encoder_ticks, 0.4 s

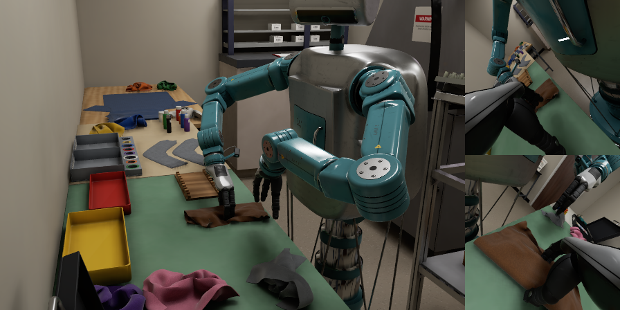R joints 70 47 -99 115 79 -37 -27, 341 -89 15, 0 3 -100, 0 100 3, 67, tips 16 7 124, 21 88 125, 4 89 125. L joints 59 55 -76 138 71 -57 -12, 277 96 102, 1 -1 -100, 0 100 -1, 94, tips 15 8 124, 21 -101 126, 4 -101 126. Torso joints 342. Base. Camera 670 1115 589, -27 -91 -31, -96 28 0
2849,2587,919,3357,2944,1628,1741,67,16,7,124,21,88,125,4,89,125,2718,2675,1181,3623,2854,1403,1908,94,15,8,124,21,-101,126,4,-101,126,342,0,0,2048

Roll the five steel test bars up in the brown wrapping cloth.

2856,2589,916,3344,2994,1616,1675,52,17,36,120,21,67,123,4,77,124,2716,2669,1178,3638,2833,1391,1932,94,15,7,125,21,-101,126,4,-101,126,342,0,0,2048
